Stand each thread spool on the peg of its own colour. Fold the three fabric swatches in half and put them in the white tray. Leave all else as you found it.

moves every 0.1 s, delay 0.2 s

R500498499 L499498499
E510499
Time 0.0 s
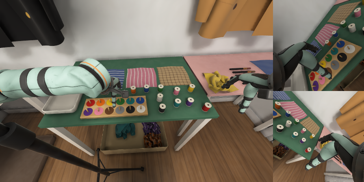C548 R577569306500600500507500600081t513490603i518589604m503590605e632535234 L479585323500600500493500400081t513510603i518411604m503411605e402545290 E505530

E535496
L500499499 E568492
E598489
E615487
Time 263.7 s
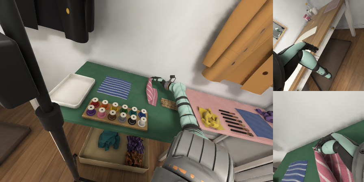C539 R556599415404521520525524594000t512547601i518553604m503553605e591594311 L364581260500600500589500454081t513510603i518411604m503411605e395548175 E445530

hold
hold
hold
R499497496502502496500
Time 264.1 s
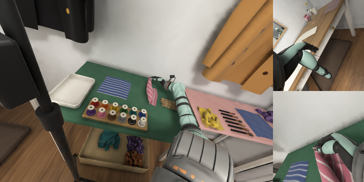C539 R556598415404520520525525594000t512547601i518553604m503553605e591594311 L364581260500600500589500454081t513510603i518411604m503411605e395548175 E445530

R497496492503504492500
R495495489503505490500
R494495488503506489500e511498488
R494495488503506488500
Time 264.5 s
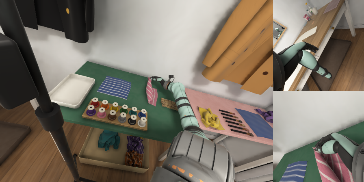C539 R555598414407527524530520593000t512547601i518553604m503553605e593594309 L364581260500600500589500454081t513510603i518411604m503411605e395548175 E445530

R493494488502506487500
R491494488502506486500
R490495489501506485500
R491497492499505485500
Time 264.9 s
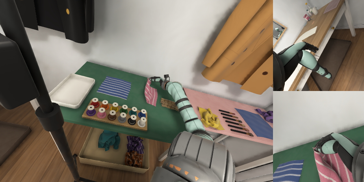C539 R551597409418546535543508590000t512547601i518553604m503553605e599592303 L364581260500600500589500454081t513510603i518411604m503411605e395548175 E445530

R492497496498504485500
R491499501497501485500
R491501504496499486500
R491503507495498486500
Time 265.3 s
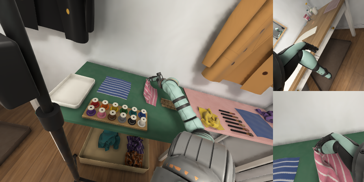C539 R548598407433564538549500587000t512547601i518553604m503553605e599590306 L364581260500600500589500454081t513510603i518411604m503411605e395548175 E445530

R491504509495497486500
R491505509496496486500
R491506508496495487500
R491508506496495487500
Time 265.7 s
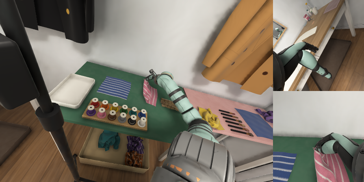C539 R544601411447579530544496589000t512548601i518553604m503553605e596584315 L364581260500600500589500454081t513510603i518411604m503411605e395548175 E445530

R491507505496495488500
R495503502498497492500
hold
hold
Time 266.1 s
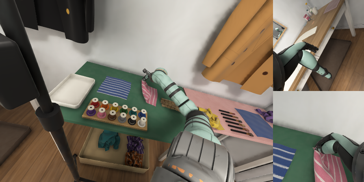C539 R541605414459589523538494592000t512548601i518553604m503553605e593579321 L364581260500600500589500454081t513510603i518411604m503411605e395548175 E445530

hold
R496504500498497495500
R492509502497494490500
R490509503497494489500
R491508503497495489500
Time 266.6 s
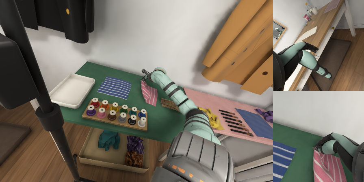C539 R540606414462590521536494593000t512548601i518553604m503553605e592578322 L364581260500600500589500454081t513510603i518411604m503411605e395548175 E445530

R492507503497495490500
R492507503497494491500
R492506504497494492500
R493506504496494493500
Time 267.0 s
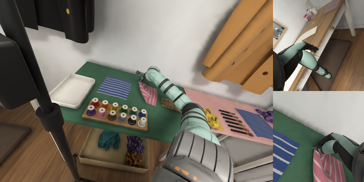C539 R537611415476596513527493596000t512548601i518553604m503553605e587576327 L364581260500600500589500454081t513510603i518411604m503411605e395548175 E445530

R494506504496495494500
R494505503497495494500
R494504503498495494500
R495503503498495495500
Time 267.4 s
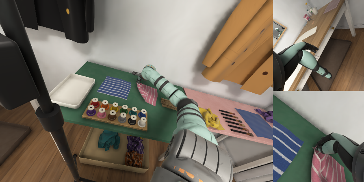C539 R533616418487599505516497599000t512548601i518553604m503553605e580574332 L364581260500600500589500454081t513510603i518411604m503411605e395548175 E445530

R496502502498496497500
R496502502498497497500
R498500500499498498500
hold
